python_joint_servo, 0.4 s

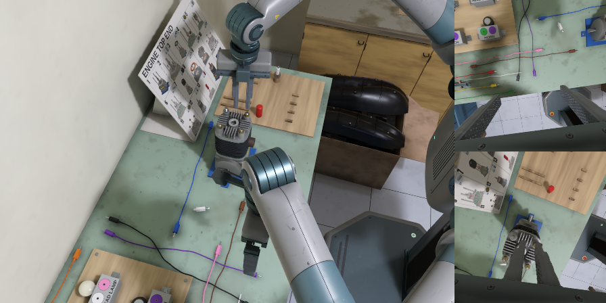R joints 128 6 -127 78 -44 72 130, 644 -6 1072, 0 0 -100, -98 -22 0, 20. L joints 116 63 -92 111 -71 105 -129, 505 375 1100, 0 0 -100, 1 -100 0, 128. Torso joints 650. Base. Camera 466 737 1924, 16 -55 -82, -96 -29 0
right.servo_j([2.229, 0.098, -2.218, 1.369, -0.776, 1.261, 2.271])
right.gripper.move(0.020)
left.servo_j([2.024, 1.093, -1.601, 1.944, -1.237, 1.833, -2.243])
left.gripper.move(0.128)
torso.move(0.650)
base.move(0.000, 0.000, 0.000)

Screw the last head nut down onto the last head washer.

right.servo_j([2.124, 0.316, -2.126, 1.411, -0.979, 1.339, 1.486])
left.servo_j([2.023, 1.095, -1.602, 1.945, -1.239, 1.833, -2.245])
